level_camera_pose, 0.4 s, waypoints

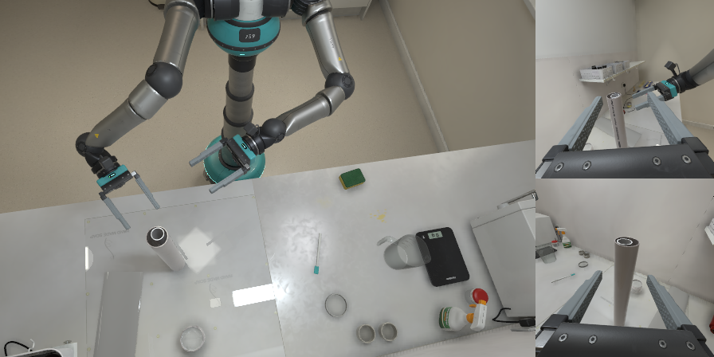R -232 970 272, 61 31 -73, -77 1 -64, 80. L -66 869 353, -79 3 -61, -61 1 79, 80. Camera 1392, 11 92 37, 99 -11 0
R442743318561531427423501436080 L484717338421503439439501579080

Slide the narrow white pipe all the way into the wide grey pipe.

done
